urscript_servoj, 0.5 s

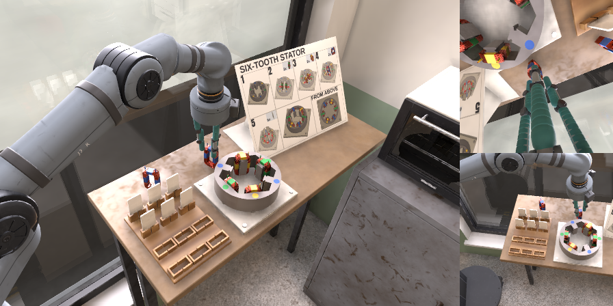R joints -26 29 65 48 -14 70 70, 742 62 78, 13 7 -99, -99 8 -12, 33. Torso joints 916. Base. Camera 125 -336 727, 65 35 -67, 52 -85 6
servoj([-0.4537, 0.5063, 1.1431, 0.8374, -0.2528, 1.2193, 1.2205])
rq_move(189)
set_torso([0.916])
set_base([0.000, 0.000, 0.0000])

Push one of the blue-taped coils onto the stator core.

servoj([-0.4498, 0.5005, 1.1457, 0.8312, -0.2549, 1.2240, 1.2215])
rq_move(224)
set_base([0.000, 0.000, -0.0001])
